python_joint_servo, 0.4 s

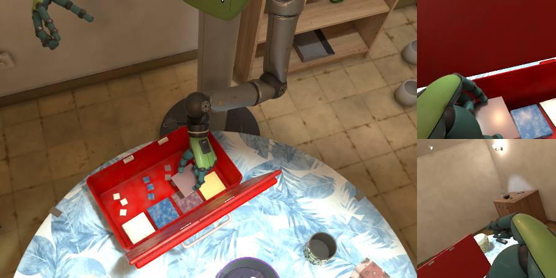R joints 46 38 -13 117 -106 58 -120, 540 -115 528, 10 92 -37, 96 1 30, 96, tips 15 -12 123, 21 106 124, 4 106 125, -13 107 122, -28 104 102. L joints 16 12 -20 107 -20 -90 94, 581 227 133, 47 -18 -87, -37 -93 -1, 36, tips 15 -13 125, 15 -83 126, 6 -45 64, -10 -43 56, -22 -42 51. Camera 1008 498 1310, -43 -21 -88, -51 86 4
right.servo_j([0.804, 0.668, -0.234, 2.041, -1.851, 1.015, -2.092])
right.gripper.move(0.096)
right.move_thumb(0.015, -0.012, 0.123)
right.move_index(0.021, 0.106, 0.124)
right.move_middle(0.004, 0.106, 0.125)
right.move_ring(-0.013, 0.107, 0.122)
right.move_little(-0.028, 0.104, 0.102)
left.servo_j([0.288, 0.217, -0.347, 1.874, -0.348, -1.574, 1.636])
left.gripper.move(0.036)
left.move_thumb(0.015, -0.013, 0.125)
left.move_index(0.015, -0.083, 0.126)
left.move_middle(0.006, -0.045, 0.064)
left.move_ring(-0.010, -0.043, 0.056)
left.move_little(-0.022, -0.042, 0.051)

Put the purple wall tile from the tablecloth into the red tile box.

left.servo_j([0.274, 0.234, -0.353, 1.647, -0.326, -1.349, 1.680])
left.gripper.move(0.021)
left.move_thumb(0.017, -0.041, 0.119)
left.move_index(0.017, -0.055, 0.121)
left.move_middle(0.006, -0.045, 0.063)
